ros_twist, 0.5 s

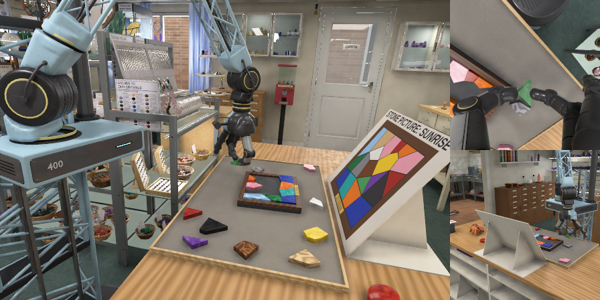R 422 419 59, -2 2 -100, -81 58 2, 21, tips 0 -25 158, 30 113 166, 0 19 161, -30 113 166. Camera 797 -408 383, -44 85 -30, 88 47 4

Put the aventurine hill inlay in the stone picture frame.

twist: {linear: {x: 0.094, y: -0.031, z: 0.008}, angular: {x: 0.00, y: 0.01, z: -1.43}}
gripper: {position: 0.006}
thumb: {thumb_x: 0.000, thumb_y: 0.000, thumb_z: 0.000}
index: {index_x: 0.000, index_y: 0.000, index_z: 0.000}
middle: {middle_x: 0.000, middle_y: 0.000, middle_z: 0.000}
ring: {ring_x: 0.000, ring_y: 0.000, ring_z: 0.000}
